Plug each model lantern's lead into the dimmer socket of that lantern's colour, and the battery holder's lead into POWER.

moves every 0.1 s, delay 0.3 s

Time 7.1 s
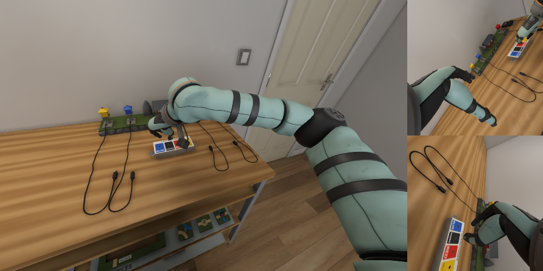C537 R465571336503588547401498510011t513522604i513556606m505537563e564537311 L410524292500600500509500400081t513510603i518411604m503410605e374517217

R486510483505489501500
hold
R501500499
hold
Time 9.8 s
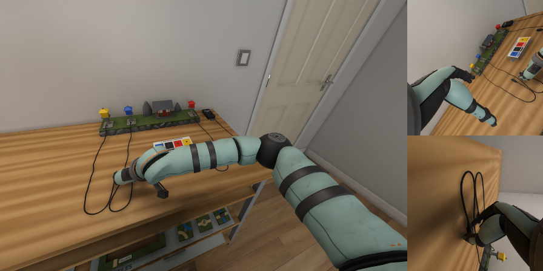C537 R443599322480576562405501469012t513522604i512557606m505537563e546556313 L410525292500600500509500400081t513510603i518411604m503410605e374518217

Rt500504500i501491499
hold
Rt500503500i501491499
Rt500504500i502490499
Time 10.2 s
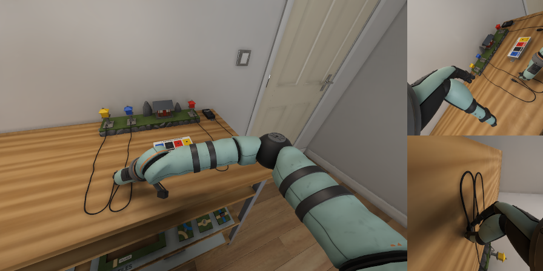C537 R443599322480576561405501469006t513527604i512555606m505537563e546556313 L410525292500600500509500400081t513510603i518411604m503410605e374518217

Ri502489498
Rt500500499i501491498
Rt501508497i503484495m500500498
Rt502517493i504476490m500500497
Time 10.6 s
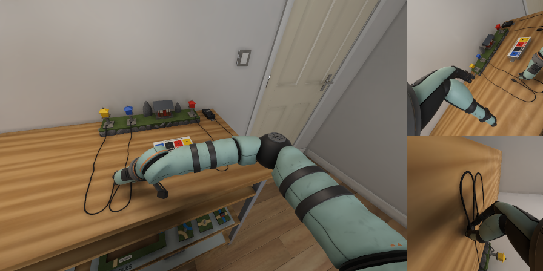C537 R443599322480576561405501468002t513530605i512553607m505537563e546556313 L410525292500600500509500400081t513510603i518411604m503410605e374518217

Rt503522491i506472487
Rm500500497
Ri505473487
Rm500500497
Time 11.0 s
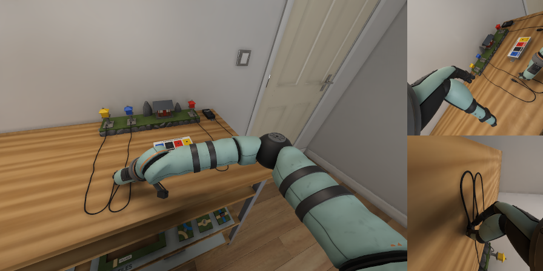C537 R443599322480576562405501468000t513531604i514550607m505537561e546556313 L410525292500600500509500400081t513510603i518411604m503410605e374518217

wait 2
R502495501498501500500m500500497
R502487501496502501500
R501477501493505502500t502518493i504477490
R501472500488508504500t501511496i503484494m500500498
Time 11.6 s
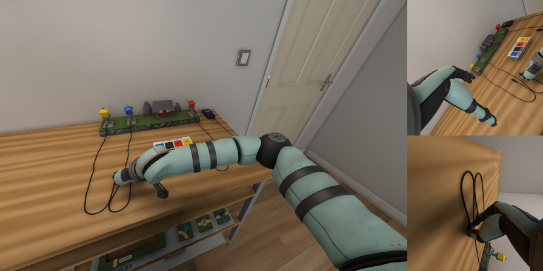C537 R443599322480576561405501468000t513531604i513550607m505537557e546556313 L410525292500600500509500400081t513510603i518411604m503410605e374518217

R501472499486509505500t501510496i502486495m500501498
R502474501485510505500
R502476503485510506500
R502476504486509506500
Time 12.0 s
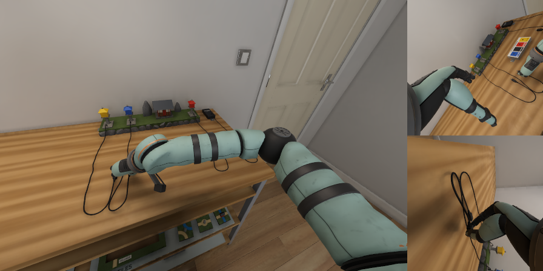C537 R444592322482582553403494476000t513531604i514549607m506537554e547551313 L410524292500600500509500400081t513510603i518411604m503410605e374517217

R504477505486509505500
R505478506486509505500
R505480508486509506500
R505482510485510506500
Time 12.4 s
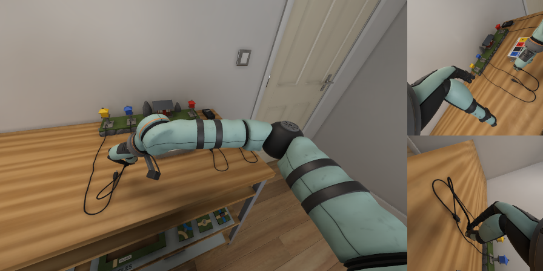C537 R444581323481591537402482493001t513530604i513549606m506538553e548547313 L410524292500600500509500400081t513510603i518411604m503410605e374517217

R507483512485510506500
R508485513486509506500
R508488514486509505500
R509490517486509505500
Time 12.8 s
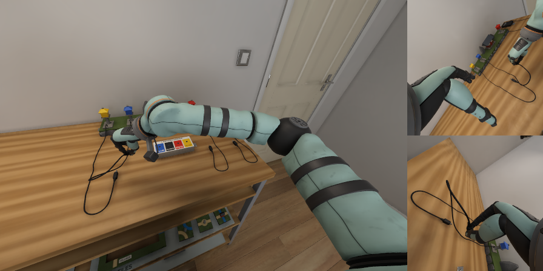C537 R445573326477596519404474512001t513530604i513549606m506538553e551545313 L410524292500600500509500400081t513510603i518411604m503410605e374517217

R510492517486509506500
R510494517486510506500
R510497518486510505500
R510498519486509505500
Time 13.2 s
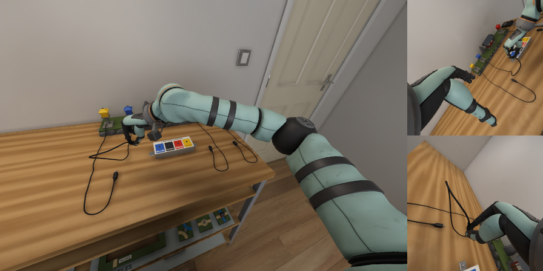C537 R448568332470596501409472531001t513530604i513549606m506538553e554545313 L410524292500600500509500400081t513510603i518411604m503410605e374517217

R510499519486509506500
R511500518486510506500
R511500518486510505500
R511500519486509505500t502512497i502487496
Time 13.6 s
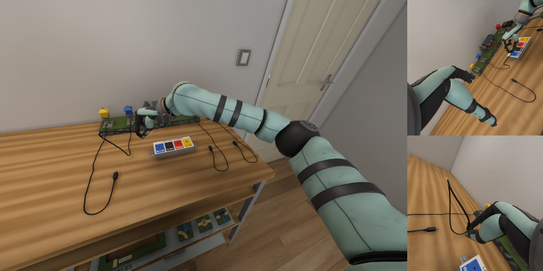C537 R452567340462591485418473550001t513530604i513549606m506538553e557547313 L410524292500600500509500400081t513510603i518411604m503410605e374518217

R511503519486509506500
R510507518486510506500
R509512515486510505500e502509500
R508518512486509505500e502512500
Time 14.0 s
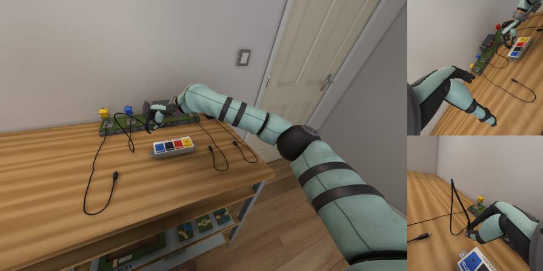C537 R456567348451583472428480567001t513530604i513549606m506538553e560550313 L410524292500600500509500400081t513510603i518411604m503410605e374518217

R506522507487509505500
R504524503488508504500
R502519500493504503500
R501514499
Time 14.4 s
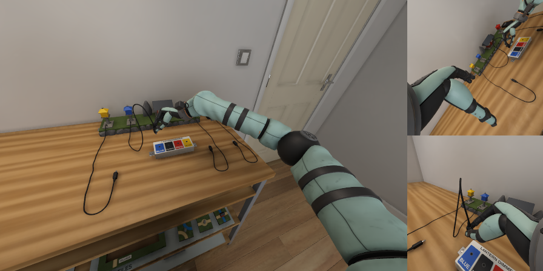C537 R459572355440571463440490579001t513530605i513549607m506538553e561555313 L410524292500600500509500400081t513510603i518411604m503410605e374517217

R501507499500500500500
hold
hold
R501502497500500499500
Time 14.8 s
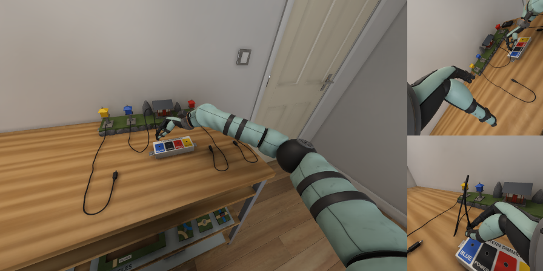C537 R460582356434564460446497584001t513530605i513549607m506538553e563561312 L410524292500600500509500400081t513510603i518411604m503410605e374517217

R502506497
R502508498499500499500
R502508498
R501506498500500499500
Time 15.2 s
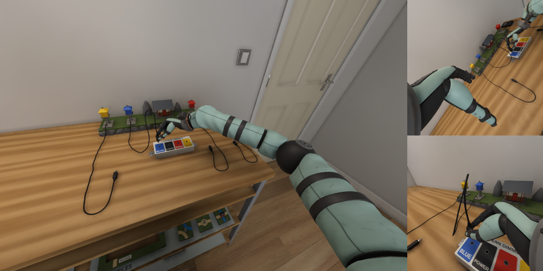C537 R460583356434564460446498584001t513530605i513549607m506538553e563561312 L410524292500600500509500400081t513510603i518411604m503410605e374517217

R501504499
R501504499
R501504499
R501505499
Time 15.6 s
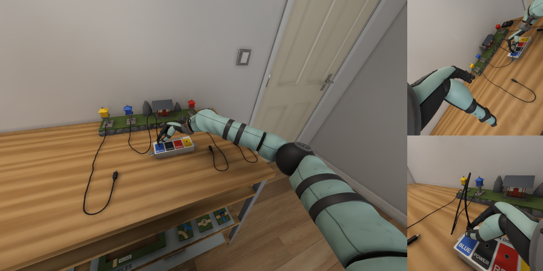C537 R460586355435565459446499584001t513530605i513549607m506538553e563563312 L410524292500600500509500400081t513510603i518411604m503410605e374517217

R501505499t501514494i503485494
R501504499t500516493i503482493
Rt500518493i503480492
Rt500520492i504478491
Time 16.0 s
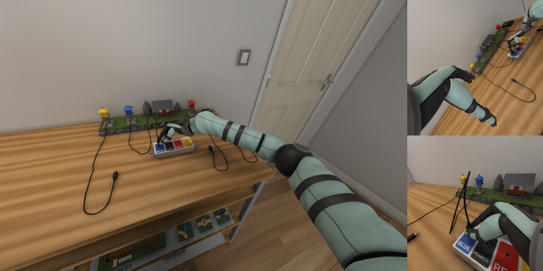C537 R460588356435565459446499584001t514530605i513549607m506538553e562564312 L410524292500600500509500400081t513510603i518411604m503410605e374517217

R501502498t500521490i504476489
Rt500522490i503474488
hold
hold
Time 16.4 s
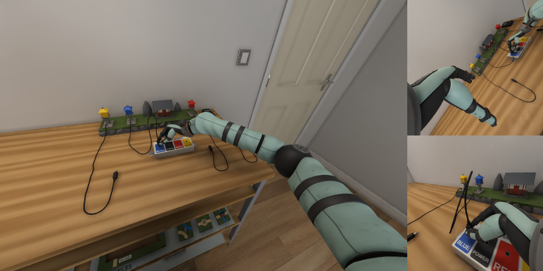C537 R460589356435564459446499584000t515531604i515549607m506538553e562564312 L410524292500600500509500400081t513510603i518411604m503410605e374517217

hold
hold
Rt501525488i506471485
R502502498t501527486i506468483
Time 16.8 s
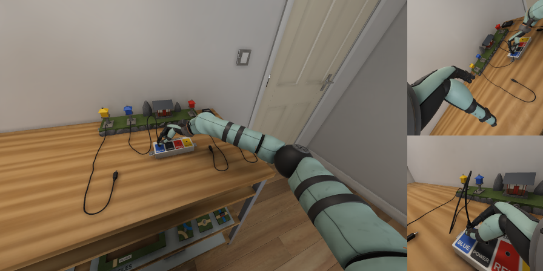C537 R460589356435564460446499584000t515531604i513549607m506538553e562564312 L410524292500600500509500400081t513510603i518411604m503410605e374517217

R502504497t502528485i507468482
R502505497
R502506497t501528485
R502506498
hold
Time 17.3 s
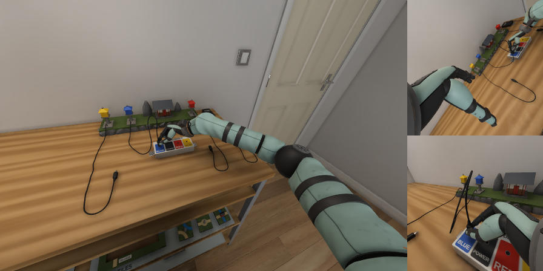C537 R460589356435564460446499584000t515532604i513550607m506538553e563564312 L410524292500600500509500400081t513510603i518411604m503410605e374517217

hold
hold
hold
R501501498
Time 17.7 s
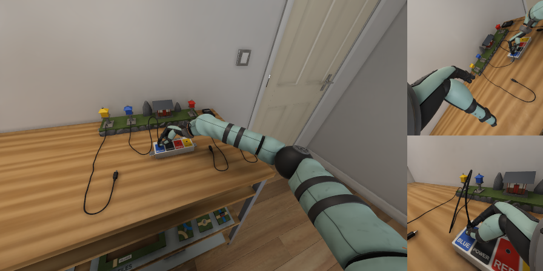C537 R461590356435564460446498584000t514532604i513550607m506538553e563565312 L410524292500600500509500400081t513510603i518411604m503410605e374518217

R501499498
R501497498
R501496498
hold
Rt502521490i505473487
